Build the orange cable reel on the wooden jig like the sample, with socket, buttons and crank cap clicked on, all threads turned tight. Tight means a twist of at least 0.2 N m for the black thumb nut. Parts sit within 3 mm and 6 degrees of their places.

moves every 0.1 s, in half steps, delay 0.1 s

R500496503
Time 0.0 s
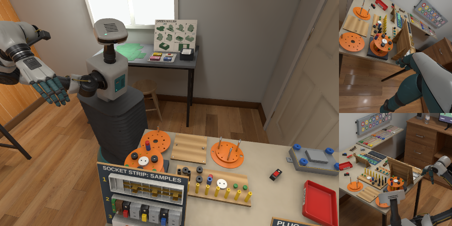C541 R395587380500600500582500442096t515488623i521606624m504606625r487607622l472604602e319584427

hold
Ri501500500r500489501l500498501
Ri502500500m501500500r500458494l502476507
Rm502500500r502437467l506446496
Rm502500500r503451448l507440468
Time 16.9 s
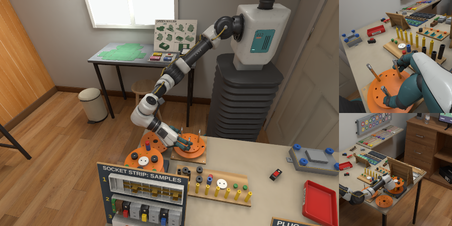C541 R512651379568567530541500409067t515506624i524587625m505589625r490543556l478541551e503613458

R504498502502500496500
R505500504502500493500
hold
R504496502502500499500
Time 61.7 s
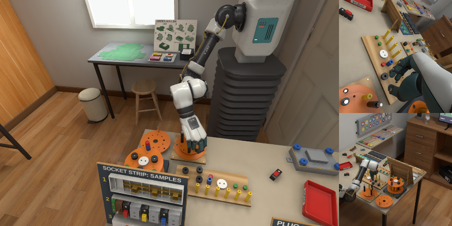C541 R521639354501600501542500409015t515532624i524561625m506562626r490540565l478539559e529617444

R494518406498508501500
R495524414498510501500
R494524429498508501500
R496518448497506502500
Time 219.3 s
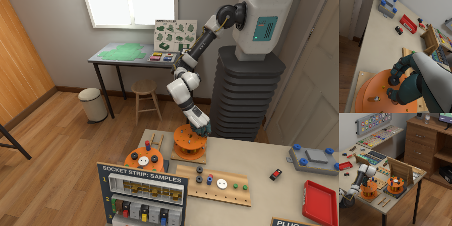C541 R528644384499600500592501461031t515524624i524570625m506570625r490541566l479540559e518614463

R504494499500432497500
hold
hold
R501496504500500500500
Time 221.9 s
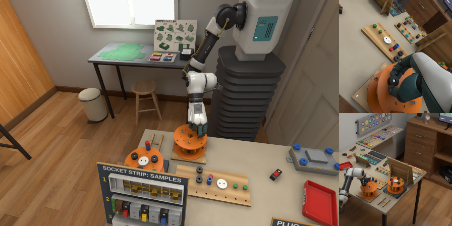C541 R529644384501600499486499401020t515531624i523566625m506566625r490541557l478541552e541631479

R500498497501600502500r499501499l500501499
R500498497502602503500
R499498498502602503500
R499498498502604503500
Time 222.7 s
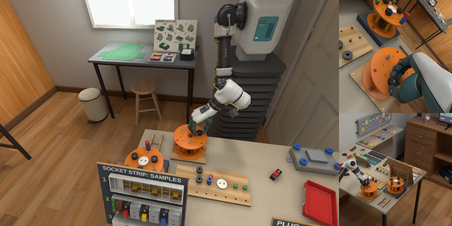C541 R529645383500600500400500493020t513530623i523564625m506565624r490542556l478542551e572629455

hold
Rt504515496i499496499m500494498
R500496500501496502500t501507498i499498499m500497499
R500496500501492502500t499499500i499500500m500501500r500499500
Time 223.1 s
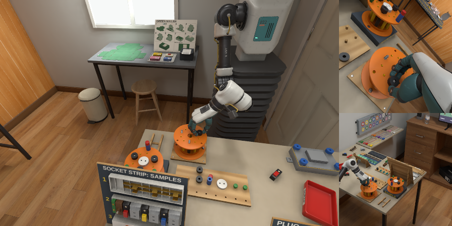C541 R529645383500600500400500494020t514530624i524564625m506565624r490543556l478542551e572629455

R498496501500462500500t499497500i500502500m500503500
R500496503499424498500t500497500i500503500m500503500
R501496504500400500500m500502500
R501496504500392500500
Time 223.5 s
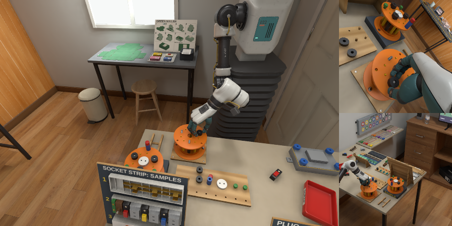C541 R529645383500600500409500458027t513526624i524567625m506568625r490542556l478542550e567633464

R501496502500394500500t500499500r500500501l500500501
R503496500497396500500t501499500i500501500r500499502l500499501
R503496500499398498500t501498500i500502500m500501500r500499506l501498505
R502496503499400498500m500502501r500499504l501499503
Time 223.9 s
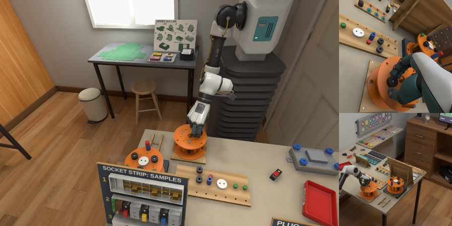C541 R528645383499600500464500407028t513525624i524568625m506569624r490541558l478541552e544631477

R502496503499400498500t501499501i500502501l501499505
R504496502499400498500r500500502l500499504
R503496500500400497500l500499504
R502496499500398497500t501500500r500500502l500500502
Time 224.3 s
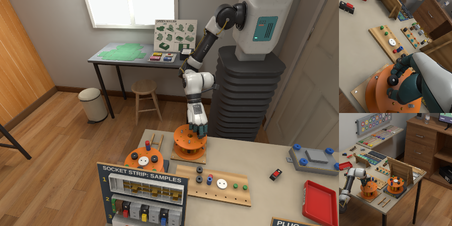C541 R528645384499600500535501406032t514524625i524570626m506570625r490540562l478539558e518618481

R502494499499408498500r500500502l501500501
R502494499499444498500r500500502
R502494499499480498500r500500502
Rr500500502
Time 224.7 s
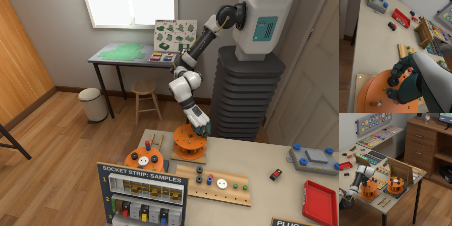C541 R528645383500600500577500436032t515524625i524570626m506570625r490540565l479539559e514614474

hold
hold
R502500503t500503500i500497500m500497500
R504502502t500509500i500490500m500491500
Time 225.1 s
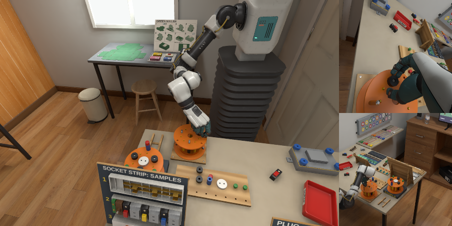C541 R528644383500600500577500436032t515524625i524570626m506570625r490540566l479539559e514614474

R504500502500504500500t501510498i500494499m500495499r500500499
R501498502500506500500t502521493i499490497m499491496r500500497l500500498
R500500503500506500500t504531486i498486494m499486493
R501498502500508500500t504532485i497484493m499484492r500500497l501500497
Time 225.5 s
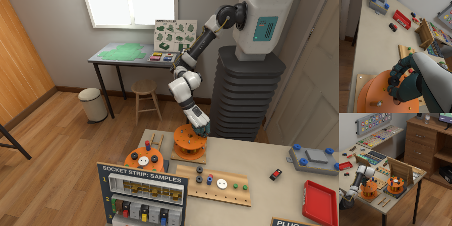C541 R529645384500600500575500434019t515532624i524565625m506566625r490540564l479539558e513614475

R503498500500508500500t504532485i497482493m500482492r500500497
R503498500501514502500t504531486r500500497l501501498
R503498500501540502500r500500497l500500498
R504498502500570500500r500500497l500500498
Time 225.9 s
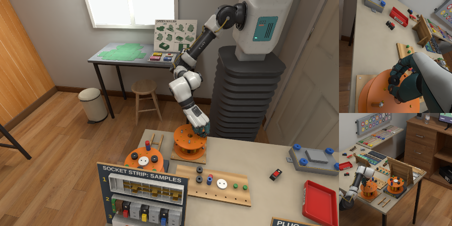C541 R528645384500600500568500427018t515532623i524564625m507566624r490540561l479540555e514615478

R504498502500584500500
R504498502500584500500t504532485r500501498l500501498
R503498500500578503500
R503498500500566503500
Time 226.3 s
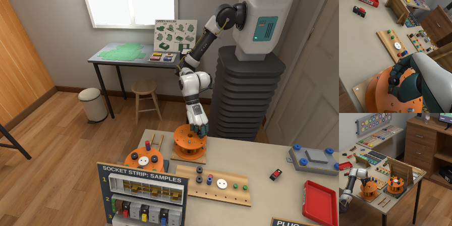C541 R529645384501600500516500401018t513532623i525564625m507566625r490541558l479540553e527625483

R503498500501554502500t508532485m498481492r499501498l500501499
R500498500501540502500
R498498501501524502500
Rt511532485i497485495m498479491r500502499l500501499
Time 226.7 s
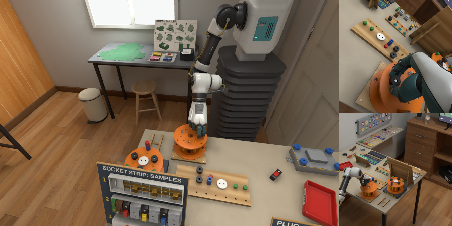C541 R530645384500600500481500402017t511532623i524562624m507567625r490542556l478541551e541631480

R498498501
hold
R498498501501502502500
R498498501501516502500
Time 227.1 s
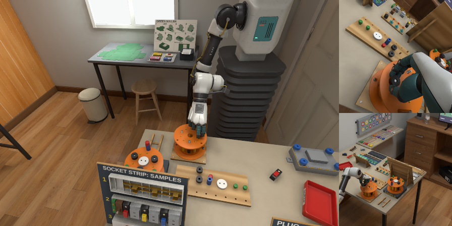C541 R530645384500600500479500402017t513532623i525562625m507567625r490543556l478542551e541631479

R498498501501530502500
R498498501501536502500
R498498501501536502500
R498498501501524502500
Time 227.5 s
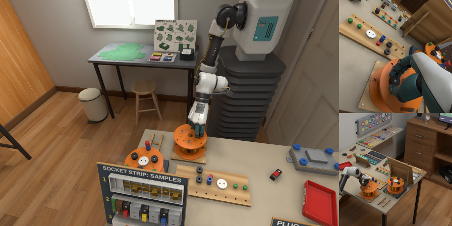C541 R530645383500600500459500409017t514532623i525562625m507567625r490543556l478542551e551633476

Rt510533485i496485494
hold
hold
Rt506518494i498492497m499489496
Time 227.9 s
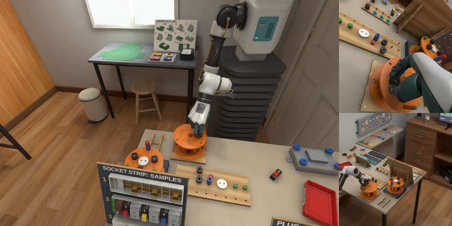C541 R530645383500600500453500412017t514532623i524562625m507567625r490543556l478542551e553633475

R497496502t499500500i501500500m500499500
R497494502t499498500i500502500m500502500
Rt500497500i500504500m500504500
R500494503t501492500i500507500m500507500r500499502l500499501
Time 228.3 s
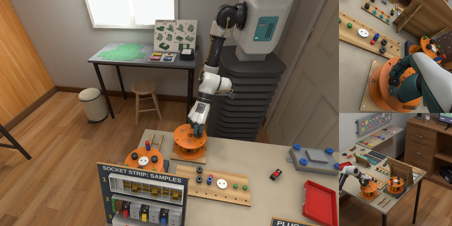C541 R529645384500600500453500412024t513529624i525565625m508569625r490543556l478542551e553633475

Rt501492500i499507500m499504500r500496504l501497503
Rt501494500m499500500r500499505l500498504
Rt501499500i499501500r500499503l500500505
Rr500501505l501500505
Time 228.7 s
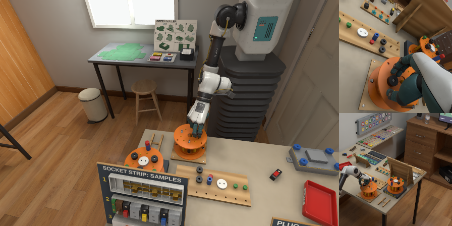C541 R529644384500600500453500412036t514521624i524572625m507572625r490541560l478540555e553633475

Rl501499504
R501490494t500498500i500503500m500502500l501499503
R499478486r500500502
R498466474500494500500
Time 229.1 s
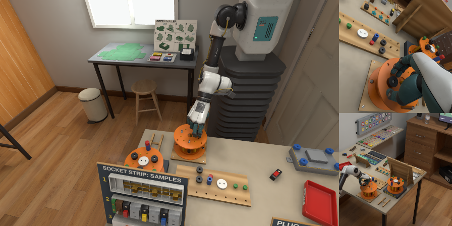C541 R529643383500600500453500412038t515521624i524573625m507573625r490541565l479539559e553633472

R497458462500480500500r500499501
R495450451500470500500r500499501
R493442438499464498500
R492448430499462498500
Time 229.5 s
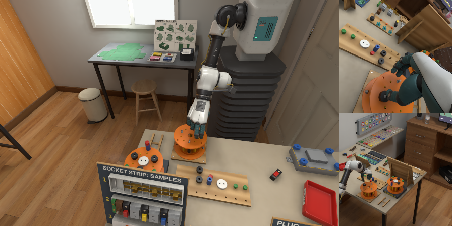C541 R528633372500600500471500404039t515520624i524574625m507574625r490540566l479539560e545628461

R492466430500462500500
R494490432498462501500
R493514438498462501500
R492540440497462500500
